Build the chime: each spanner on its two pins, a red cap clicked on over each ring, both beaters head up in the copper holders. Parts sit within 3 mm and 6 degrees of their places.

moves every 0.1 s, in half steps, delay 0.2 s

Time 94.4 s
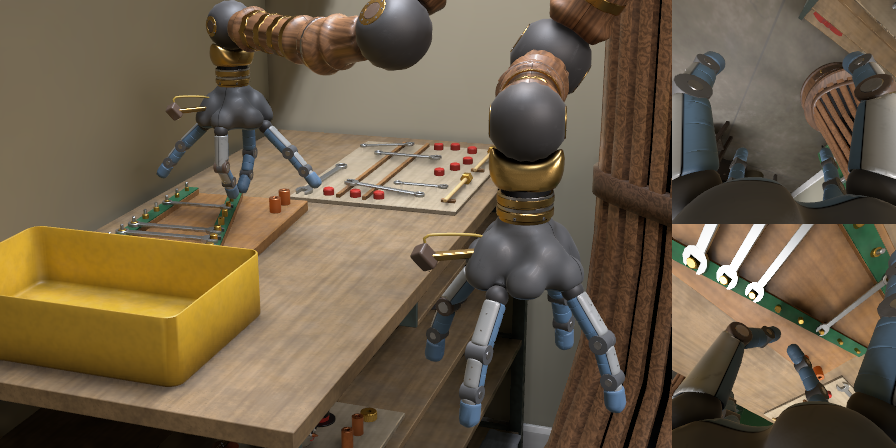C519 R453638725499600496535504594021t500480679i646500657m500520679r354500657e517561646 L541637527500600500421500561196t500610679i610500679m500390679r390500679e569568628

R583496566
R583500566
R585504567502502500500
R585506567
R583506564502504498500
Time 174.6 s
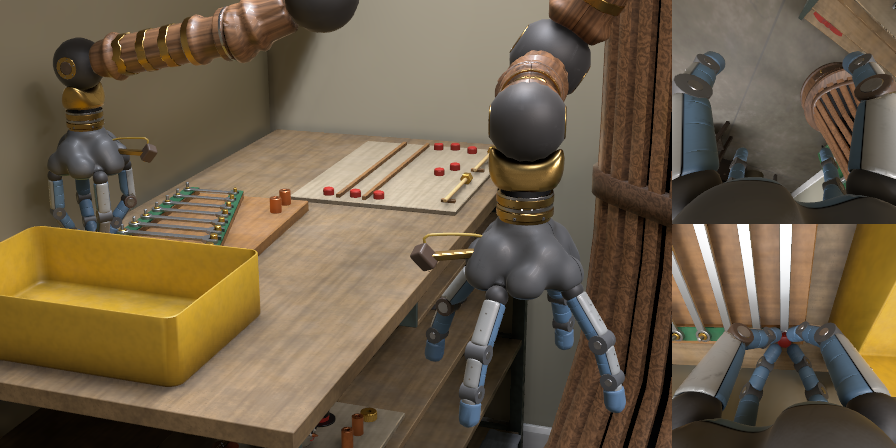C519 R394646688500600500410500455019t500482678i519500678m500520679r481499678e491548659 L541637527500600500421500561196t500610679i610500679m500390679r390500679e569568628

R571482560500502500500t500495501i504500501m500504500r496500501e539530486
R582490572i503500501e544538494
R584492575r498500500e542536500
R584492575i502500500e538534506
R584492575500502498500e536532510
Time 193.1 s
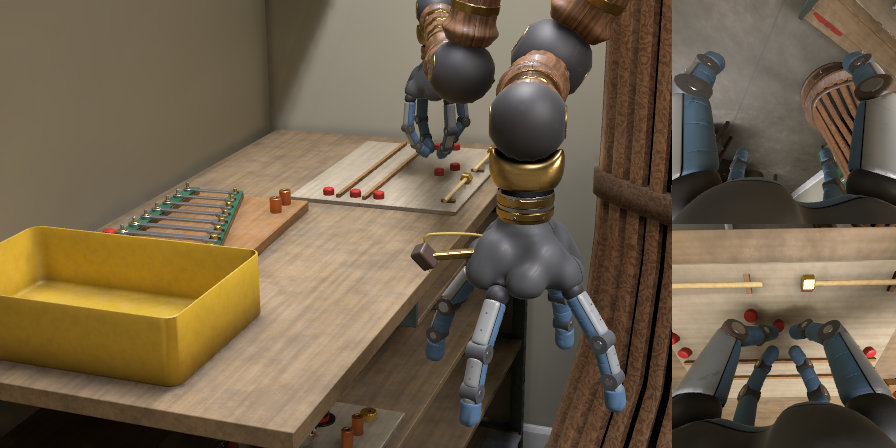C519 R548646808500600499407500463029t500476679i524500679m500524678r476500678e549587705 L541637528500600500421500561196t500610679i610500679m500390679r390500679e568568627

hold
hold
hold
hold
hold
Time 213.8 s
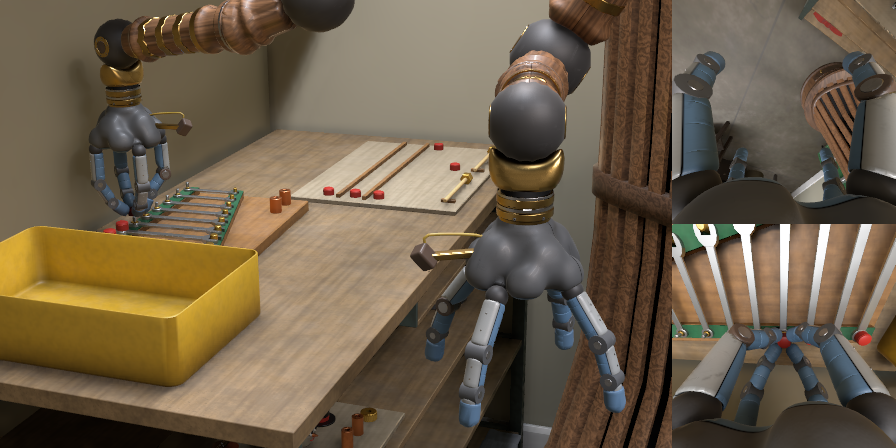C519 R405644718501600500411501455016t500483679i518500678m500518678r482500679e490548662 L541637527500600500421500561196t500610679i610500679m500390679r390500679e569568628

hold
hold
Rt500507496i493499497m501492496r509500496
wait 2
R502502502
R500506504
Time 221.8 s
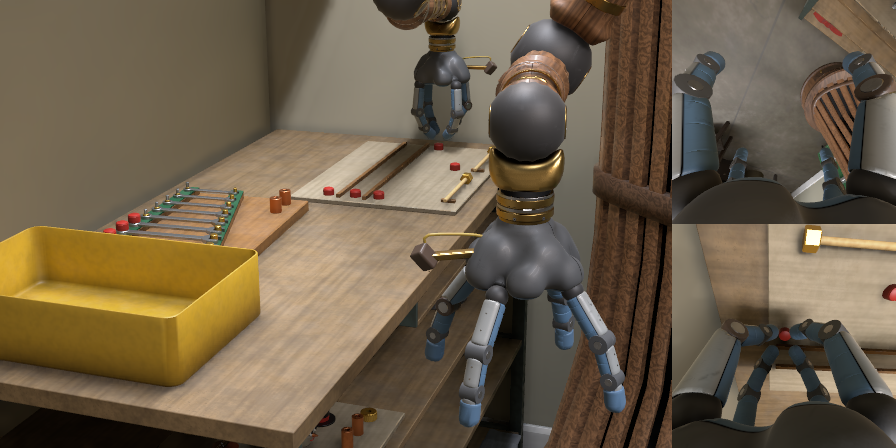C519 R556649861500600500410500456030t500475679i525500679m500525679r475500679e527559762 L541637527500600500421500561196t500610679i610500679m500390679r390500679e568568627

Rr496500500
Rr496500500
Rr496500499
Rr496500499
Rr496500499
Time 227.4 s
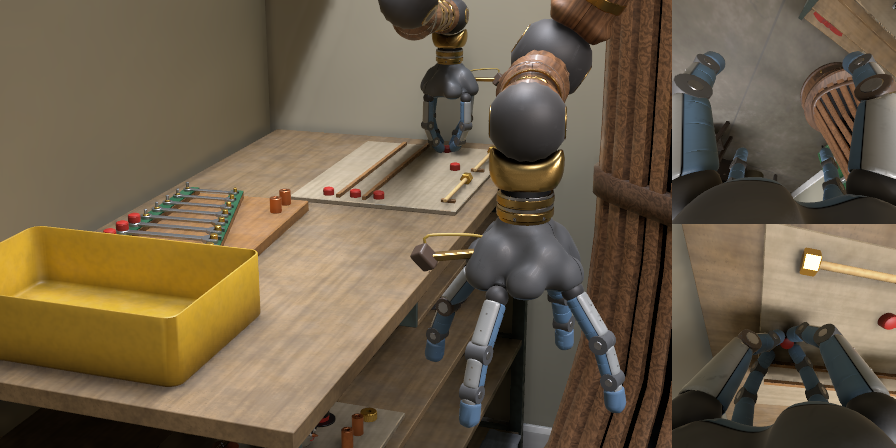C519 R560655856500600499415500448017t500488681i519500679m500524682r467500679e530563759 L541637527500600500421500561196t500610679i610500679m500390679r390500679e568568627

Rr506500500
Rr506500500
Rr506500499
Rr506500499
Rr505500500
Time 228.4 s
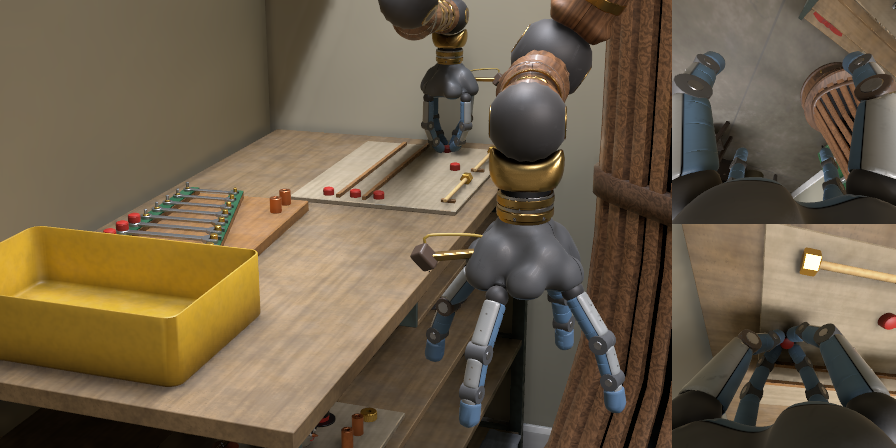C519 R560655856500600500415500448017t500488681i519500679m500524682r482500679e530563759 L541637527500600500421500561196t500610679i610500679m500390679r390500679e568568627

Rt500507496i494500497m500487494r505500496
Rt500510494i490500495m499484492r509500494
Rt500509495i491500496
Rr507501497
Ri493500497m500484493
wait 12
R502498500
hold
hold
hold
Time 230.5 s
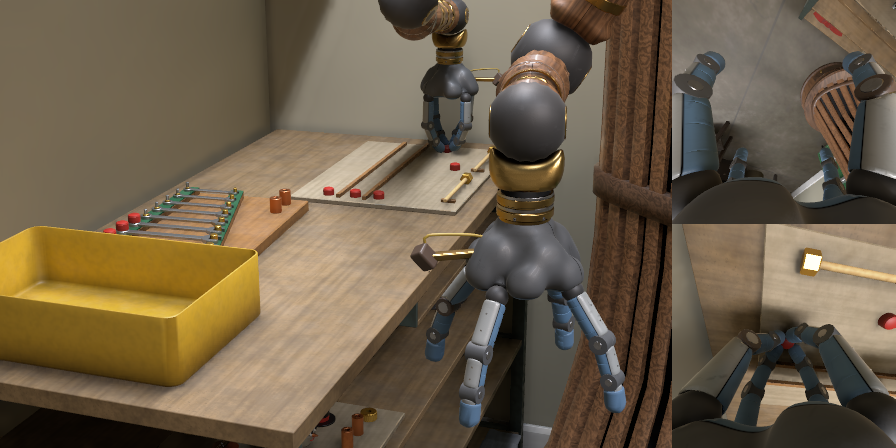C519 R560655856500600500415500448015t500489680i517500678m500524681r485500678e530563759 L541637527500600500421500561196t500610679i610500679m500390679r390500679e568568627

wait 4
Rt500506497i495501497m500489494r505500497
Rt500502499i499500499m500497498r501500499
Rt500499500i501500500m500501500r499500500
R502498498t500499500i501500500m500501500r499500500
Rt500498500i502500500m500501500r498500500
Rt500498500i502500500m500502500r498500500
Rt500492499i506500500m500505499r494500500
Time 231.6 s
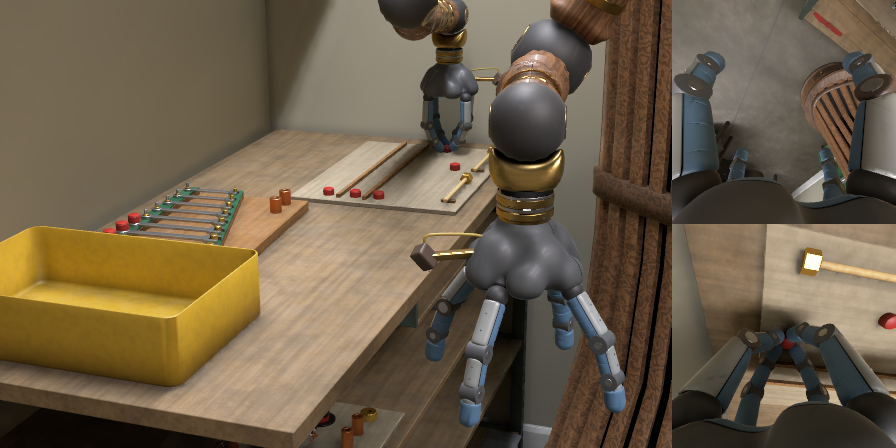C519 R560655856500600500415500448019t500487680i519500679m500525682r483500679e530563759 L541637527500600500421500561196t500610679i610500679m500390679r390500679e568568627

Rt500488499i509500500m500505498r491500500
Rt500491499i506500500m500502498r494500500
Ri502500501m500498499
R502496500i498500501m500495500
R504484498
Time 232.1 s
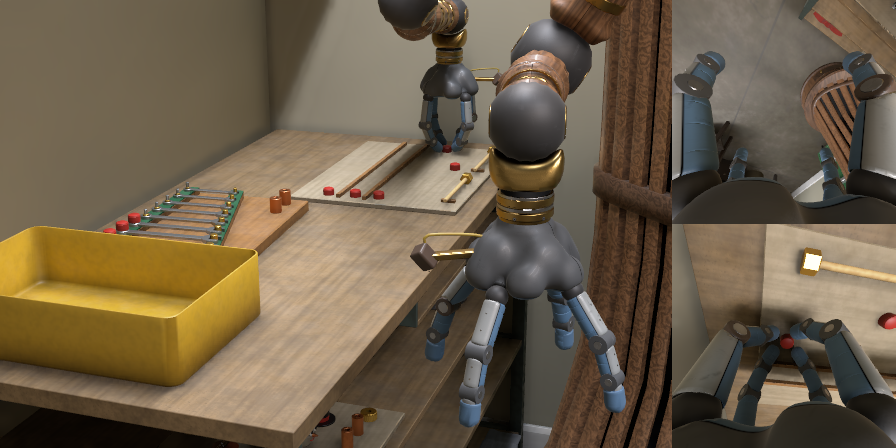C519 R560655856500600500415500448034t500476679i526500678m500530680r476500678e530563759 L541637527500600500421500561196t500610679i610500679m500390679r390500679e568568627

R506472496
R504474496m500499499
R504480498500502500500
R502488500
hold
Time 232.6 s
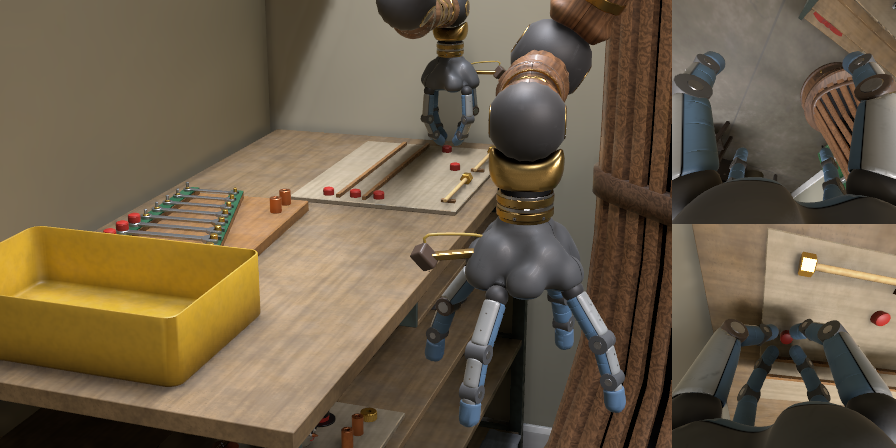C519 R561650856500600500415500448030t500475679i525500679m500525679r475500678e529563758 L541637527500600500421500561196t500610679i610500679m500390679r390500679e568568627

hold
hold
hold
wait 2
R498514496500500502500
R494528494
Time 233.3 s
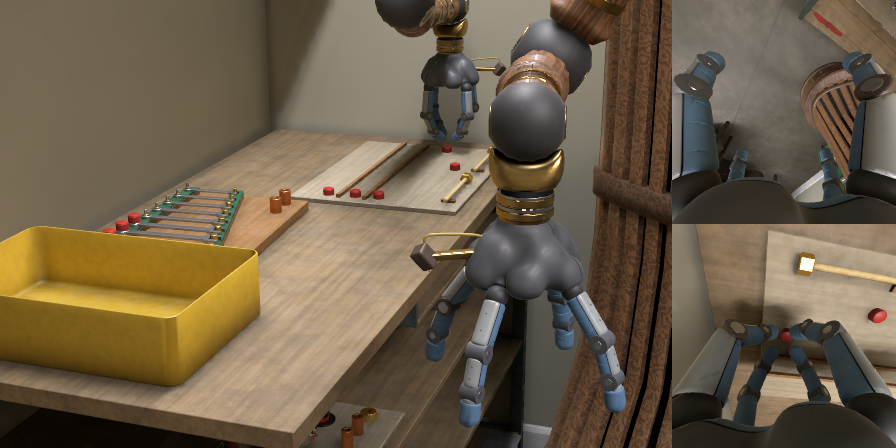C519 R560649856500600500414500448030t500475679i525500679m500525679r475500678e529563758 L541637527500600500421500561196t500610679i610500679m500390679r390500679e568568627

R496526494
R498518498
R502510498
hold
hold
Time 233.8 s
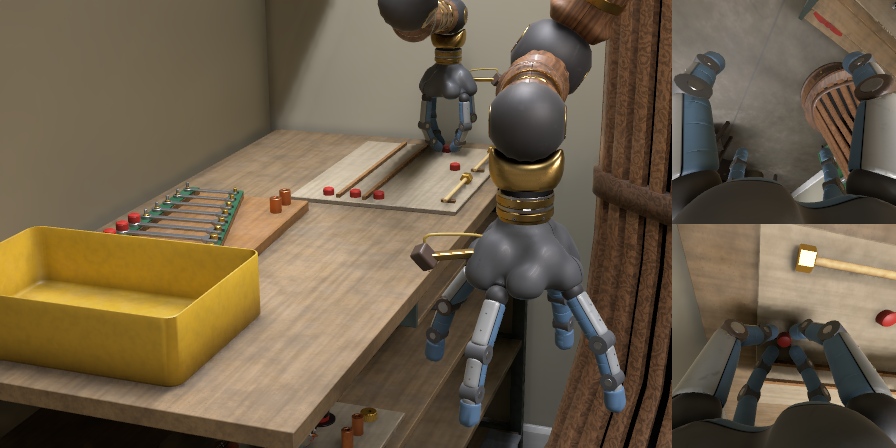C519 R559655855500600500414500448030t500475679i525500679m500525679r475500678e530564758 L541637527500600500421500561196t500610679i610500679m500390679r390500679e568568627

hold
R502500498t500505500i494500500m500495500r504500501
R502502500
R502502500t500505500i494500499m500495500r505500500
Rt500505500i493500499m500495500r506500499
Rt500505500i494500500m500495500r506500500
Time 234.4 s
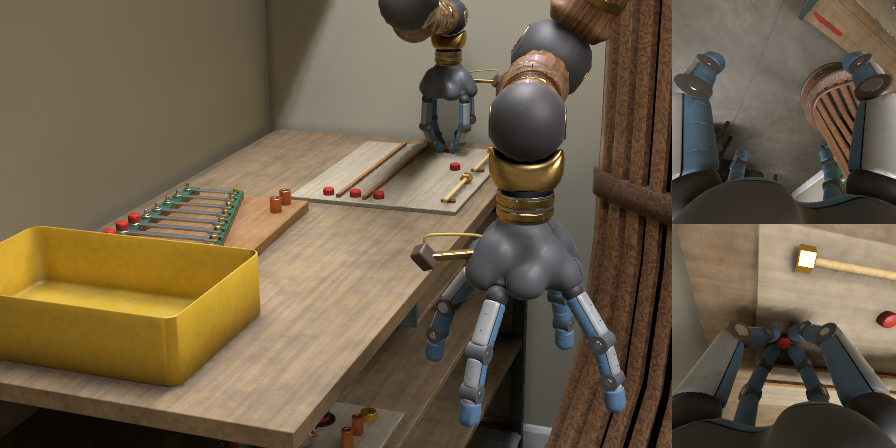C519 R559655855500600500414500448022t500479679i521500680m500521679r478500679e530564757 L541637527500600500421500561196t500610679i610500679m500390679r390500679e568568627

Rt500501499i498500499m500499499r502500499
Rt500503497i494500496m500494496r506500496
Rt500506496i490500494m500490494r510500494
Ri491500495
Rm500492496
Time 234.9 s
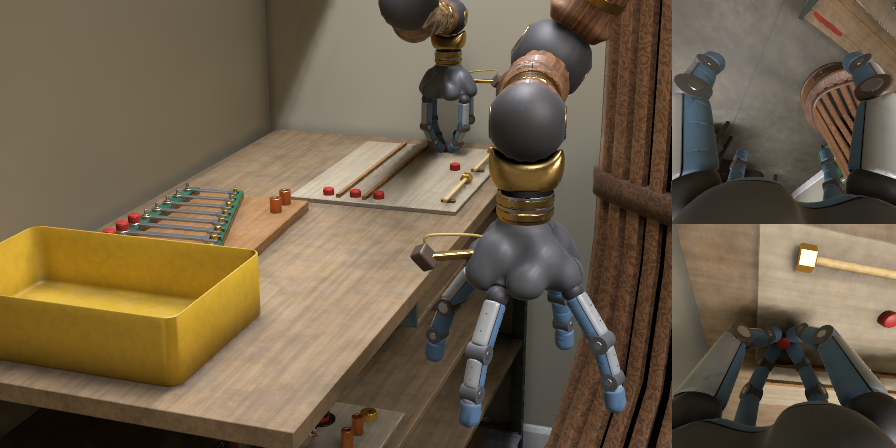C519 R559655855500600500414500448018t500482679i518500679m500519679r480499679e530564758 L541637527500600500421500561196t500610679i610500679m500390679r390500679e568568627

R502496496
R498478494
R489460487e477500485
R464460466e464508460
R439468447e461518436
R425474436500502500500e464522424
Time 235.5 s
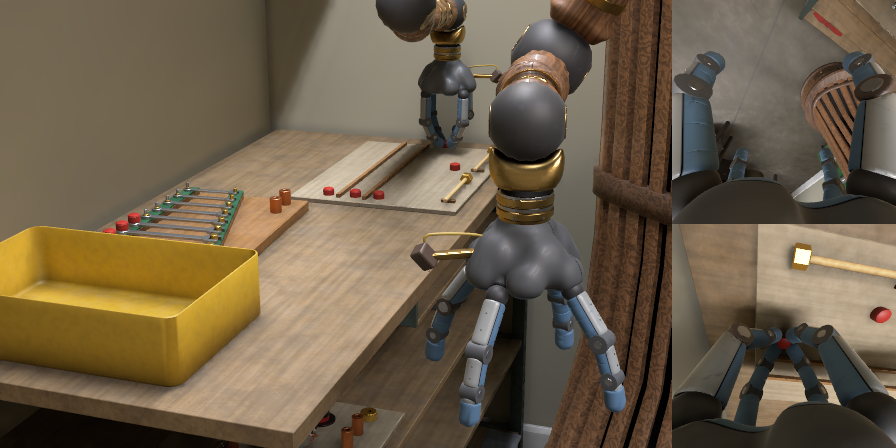C519 R558651854500600500414500448017t500482678i517500679m500519678r481499679e528564755 L541637528500600500421500561196t500610679i610500679m500390679r390500679e568568627

R421476432e468522422
R423476432e474518425
R423476432e476514429
R421476432e478510431
R421478432498502500500e481510433
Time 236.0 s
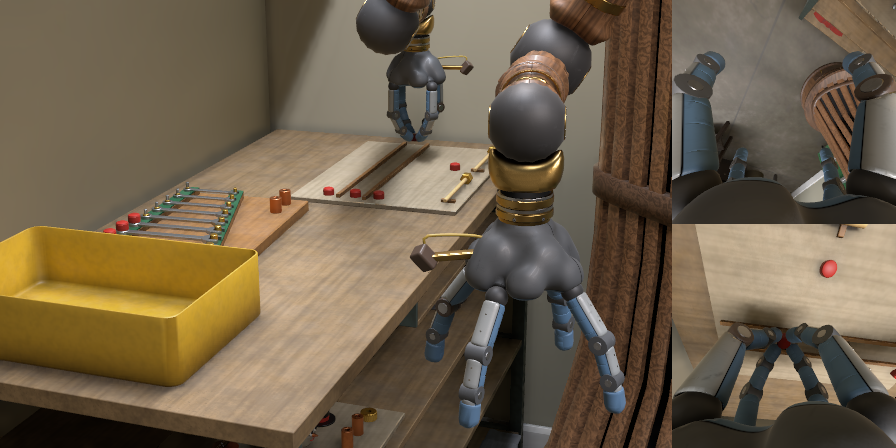C519 R538644837500600501414501449017t500482678i517500679m500519678r481499679e519571734 L541637527500600500421500561196t500610679i610500679m500390679r390500679e568568627

R419480432e483506435
R420482430e483502437
R420484430496502502500e483500439
R419488432e483498441
R419490432e481494441
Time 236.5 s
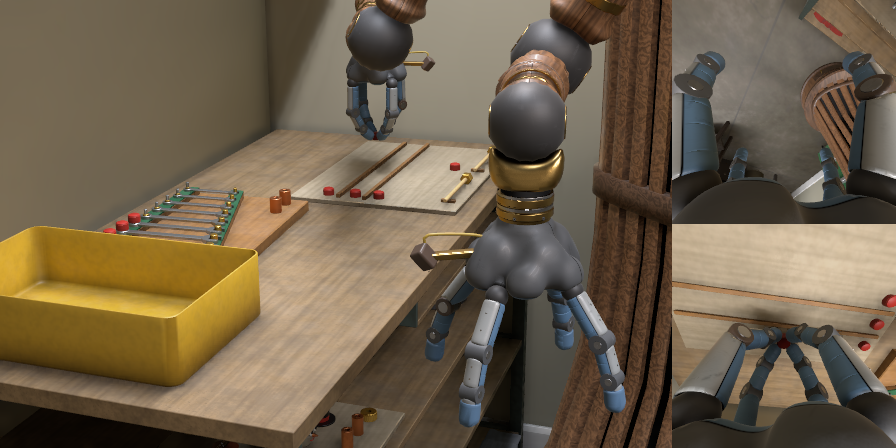C519 R516638818500600502413501450017t500482678i517500679m500519678r481499679e515574713 L541637527500600500421500561196t500610679i610500679m500390679r390500679e568568627

R420492430498502500500e481492441
R420494430e483490443
R420494430e483488447
R421496432e481486449
R421498432498502500500e481486451
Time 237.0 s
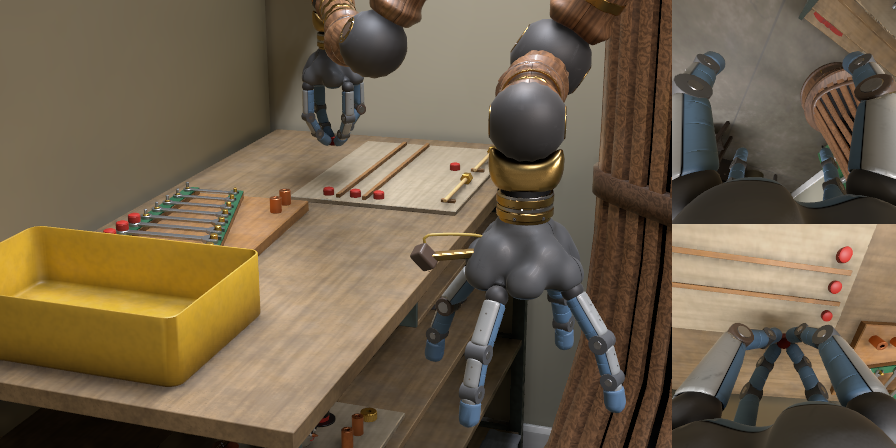C519 R493636799500600501412501452017t500482678i517500679m500519678r481499679e511573696 L541637527500600500421500561196t500610679i610500679m500390679r390500679e568568627

R419498432e482482453
R421500432e482482455
R422500430e482480457
R422500430500502502500e482480459
R421500432e482478461
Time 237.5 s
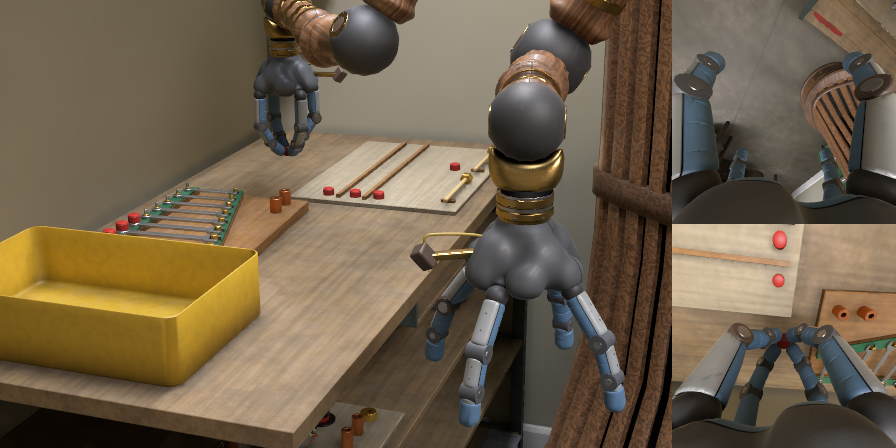C519 R470636780500600500412500453017t500482678i517500679m500519678r481499679e507568682 L541637527500600500421500561196t500610679i610500679m500390679r390500679e568568627

R421504432e480478467
R421502432e479476471
R421504432500502500500e479476473
R421504432e477474477
R422504430e477474481
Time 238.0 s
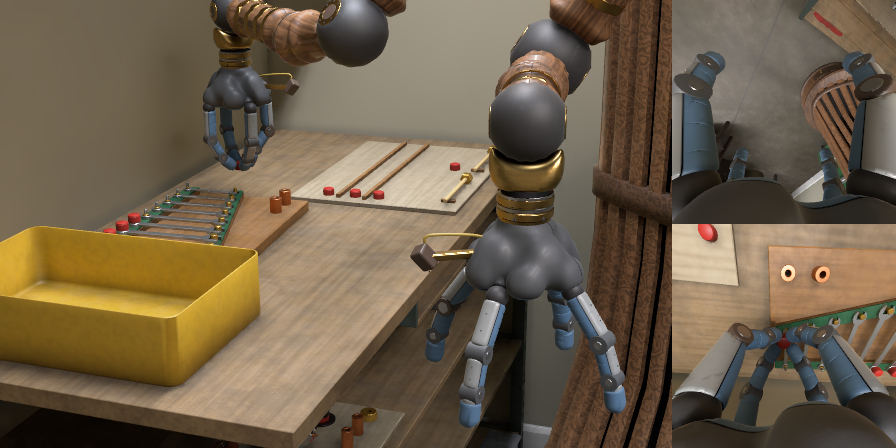C519 R448637761500600500411500453017t500482678i517500679m500519678r481499679e502563672 L541637527500600500421500561196t500610679i610500679m500390679r390500679e569568627

R420504430e477474483
R423506432500502502500e475474487
R425504434e474474491
R431504438e474474497
R443506449e476478501
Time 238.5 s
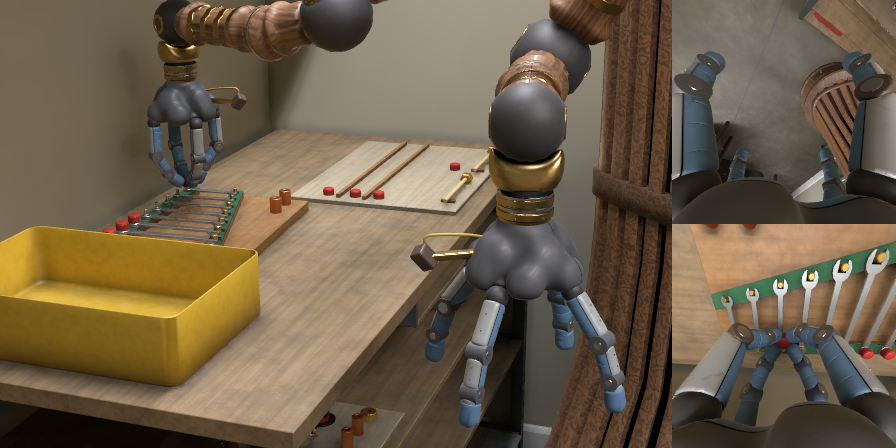C519 R425639742500600500411500455017t500482678i517500679m500519678r481499679e496556666 L541637527500600500421500561196t500610679i610500679m500390679r390500679e569568628

R456508460
R473510475
R487510487
R496506494i491499495r509501495
hold
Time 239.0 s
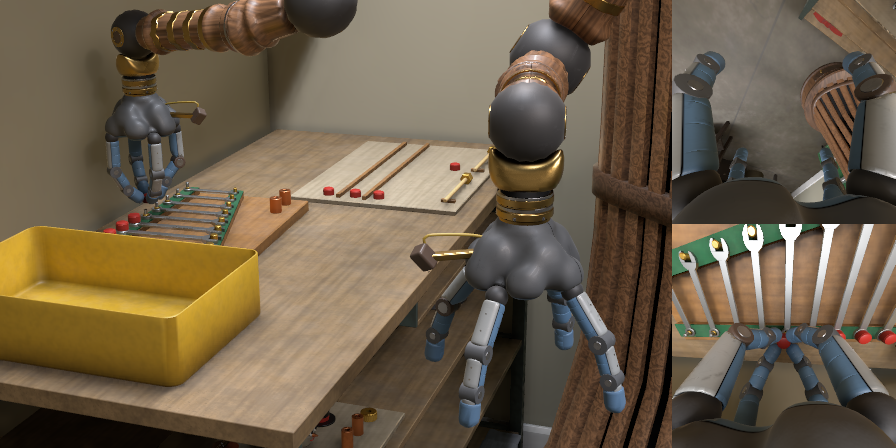C519 R410642729500600501411500455017t500482678i517500679m500519678r481499679e491551666 L541637527500600500421500561196t500610679i610500679m500390679r390500679e569568628

hold
hold
hold
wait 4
R504504498
R502510498
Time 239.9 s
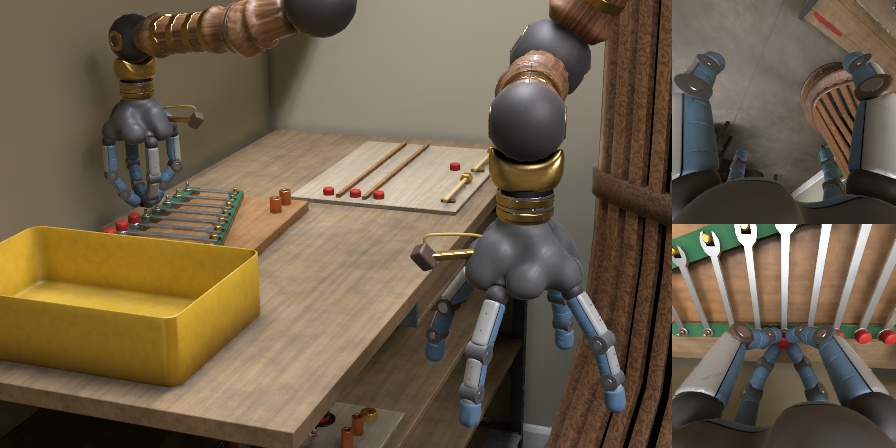C519 R409643729500600500411500455017t500482678i517500679m500519678r481500679e491551666 L541637527500600500421500561196t500610679i610500679m500390679r390500679e569568628

R502510500500502500500
R502508500
hold
hold
hold
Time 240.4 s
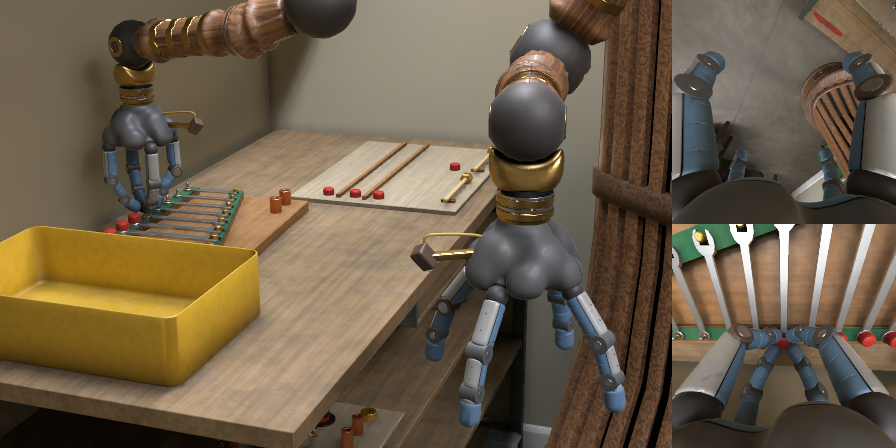C519 R409646729500600500410500456017t500482678i517500679m500519678r481500679e491551667 L541637527500600500421500561196t500610679i610500679m500390679r390500679e569568628

R504508498t500509495i485501491m500486492r514500492
R504518498t500514492i478501486m500478487r522500487
R504522500t500515492i477501486r523500487
R504528500
R504528500t500515492i478500487m500478487r523501487
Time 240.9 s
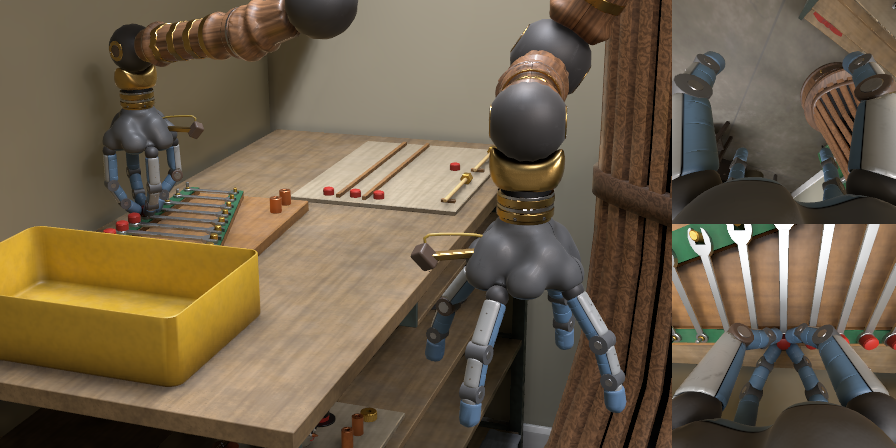C519 R409647729500600500410500456016t500483678i516500678m500518678r481499678e491552668 L541637527500600500421500561196t500610679i610500679m500390679r390500679e569568628

R504522500
R504508500
R504494500e496494496
R504492500
hold
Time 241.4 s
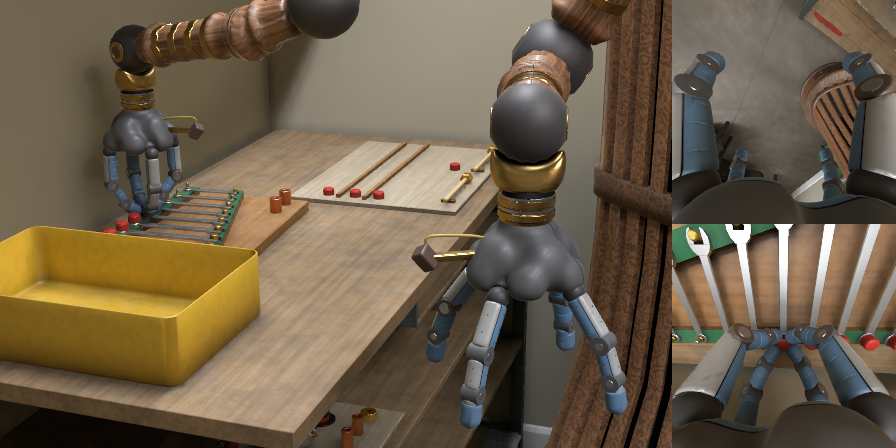C519 R409648729500600501410500456015t500483678i516500678m500518678r481500678e491552669 L541637527500600501421500561196t500610679i610500679m500390679r390500679e569568627

hold
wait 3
R504494500t500507496i489500494m500488494r512500494
Rt500501500i499500500m500499500r501500500
Rt500499500i501500500m500501500r499500500
R504492500t500499499i501500499m500501499r499500499
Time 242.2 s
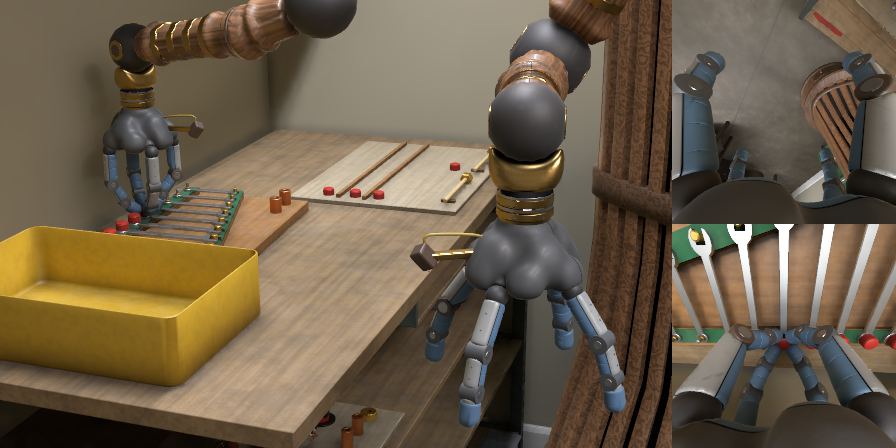C519 R409647729500600500410500456016t500483678i516500678m500519678r481500679e491551668 L541637527500600500421500561196t500610679i610500679m500390679r390500679e569568628

R510476503t500498499i501500499m500501499r498500499
R522460509t500497500i502500500m500502499r497500500
R551466527t500495500i506500500m500504500r496500500
R580482544t500495501i505500501e527524489
R593490553i504499501m500502501e530526494
